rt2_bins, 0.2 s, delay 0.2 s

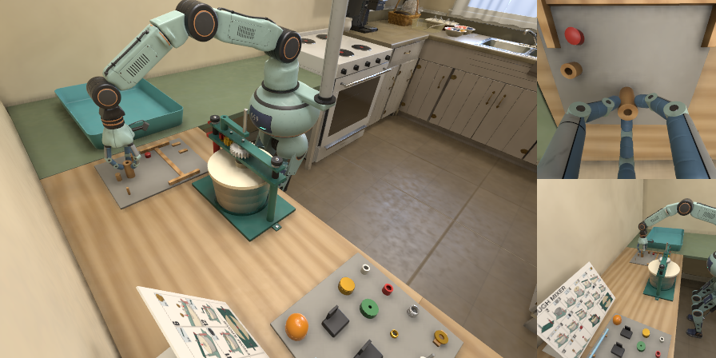R 653 -34 64, 0 0 -100, 50 87 0, 25, tips 0 -18 147, 19 11 146, -18 11 147. Base. Camera 828 817 661, -55 -53 -64, -74 67 7

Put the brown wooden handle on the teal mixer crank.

0 128 128 128 128 128 128 243 128 135 124 119 123 123 137 123 123 128 128 128
